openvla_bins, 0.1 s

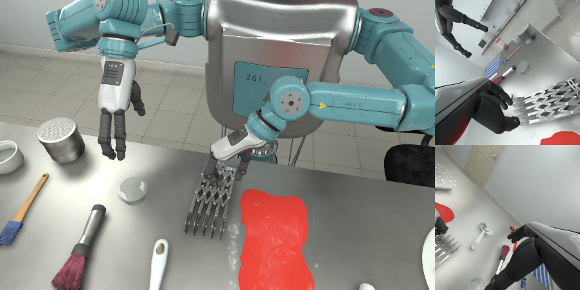R -167 -27 579, 0 67 74, -20 73 -66, 96, tips 15 -12 123, 21 106 124, 4 106 125. L 25 70 665, 0 77 63, 98 -14 16, 27, tips 15 -26 124, 21 -68 126, 4 -68 125. Camera 687, 0 -67 -74

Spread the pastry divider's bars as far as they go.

128 128 128 128 128 128 255 128 128 128 128 128 128 128 128 128 120 133 134 127 137 137 73 128 128 128 128 128 128 128 128 128
